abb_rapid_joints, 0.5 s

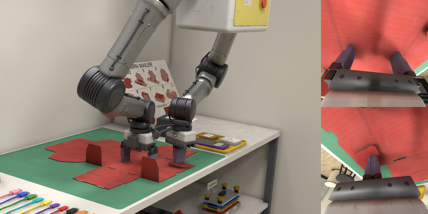R joints 24 19 -106 103 19 -79 28, 130 -15 22, 0 0 -100, 96 -28 0, 0. L joints 20 29 -86 101 23 -75 -12, 225 88 15, 0 0 -100, -100 3 0, 94. Torso joints 562. Camera -702 1506 546, 51 -84 -20, -85 -53 7
T_ROB_R: MoveAbsJ [24.5,18.6,-105.6,102.9,18.9,-79.2,28.2], vmax, fine, tool0;
T_ROB_R: g_MoveTo 0.0;
T_ROB_L: MoveAbsJ [19.8,28.8,-85.6,101.5,22.7,-75.3,-12.0], vmax, fine, tool0;
T_ROB_L: g_MoveTo 93.6;
Set_torso [562.1];

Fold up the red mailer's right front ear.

T_ROB_R: MoveAbsJ [24.9,18.7,-105.0,104.8,19.9,-80.9,28.1], vmax, fine, tool0;
T_ROB_R: g_MoveTo 56.4;
T_ROB_L: MoveAbsJ [20.5,35.0,-83.8,117.0,24.1,-84.5,-8.8], vmax, fine, tool0;
T_ROB_L: g_MoveTo 36.8;
